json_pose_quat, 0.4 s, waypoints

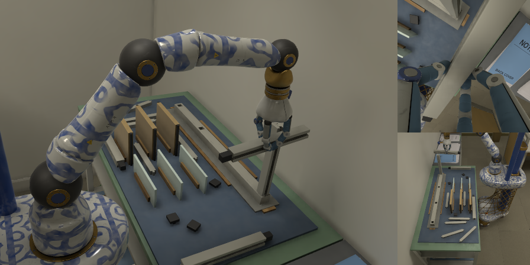R 596 -78 307, 8 -2 -100, 2 -100 2, 15, tips 0 -30 146, 5 7 147, -5 7 146. Base. Camera 6 -690 818, 44 74 -51, 88 -46 9
{"arm": {"position": [0.596, -0.078, 0.307], "rotation": [0.008, 0.999, 0.009, 0.042], "gripper": 0.015, "thumb": [0.000, -0.030, 0.146], "index": [0.005, 0.007, 0.147], "middle": [-0.005, 0.007, 0.146]}, "base": [0.000, 0.000, 0.000]}

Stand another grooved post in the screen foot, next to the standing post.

{"arm": {"position": [0.610, -0.016, 0.344], "rotation": [0.025, 0.977, 0.087, 0.192], "gripper": 0.031, "thumb": [0.000, 0.003, 0.129], "index": [-0.030, -0.017, 0.109], "middle": [0.029, -0.016, 0.110]}}
